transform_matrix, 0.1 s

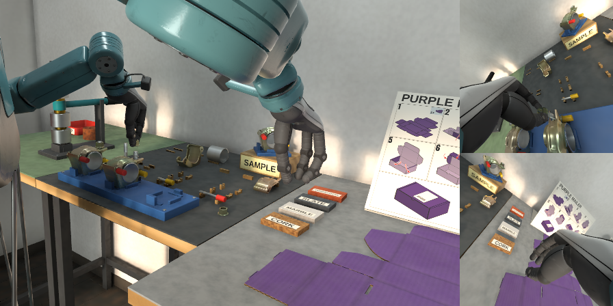R 521 -242 147, 0 0 -100, 100 0 0, 17, tips 15 31 124, 21 62 126, 4 63 125. L 415 185 122, 0 1 -100, -70 -71 0, 5, tips 18 -32 124, 16 -58 125, 6 -45 62. Base. Camera 76 -669 335, 57 78 -25, 82 -57 6
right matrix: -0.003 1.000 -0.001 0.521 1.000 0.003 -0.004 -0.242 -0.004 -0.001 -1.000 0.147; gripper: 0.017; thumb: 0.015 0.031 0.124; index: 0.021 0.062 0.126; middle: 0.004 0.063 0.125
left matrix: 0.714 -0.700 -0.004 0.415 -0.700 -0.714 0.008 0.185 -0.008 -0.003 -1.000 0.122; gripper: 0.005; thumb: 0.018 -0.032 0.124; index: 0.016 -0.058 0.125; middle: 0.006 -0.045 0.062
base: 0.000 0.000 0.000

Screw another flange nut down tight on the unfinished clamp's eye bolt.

right matrix: -0.003 1.000 -0.001 0.520 1.000 0.003 -0.004 -0.242 -0.004 -0.001 -1.000 0.147; index: 0.021 0.063 0.126; middle: 0.004 0.064 0.125
left matrix: 0.704 -0.710 -0.003 0.416 -0.710 -0.704 0.002 0.180 -0.004 0.001 -1.000 0.117; gripper: 0.000; thumb: 0.019 -0.047 0.119; index: 0.019 -0.045 0.120; middle: 0.006 -0.044 0.063
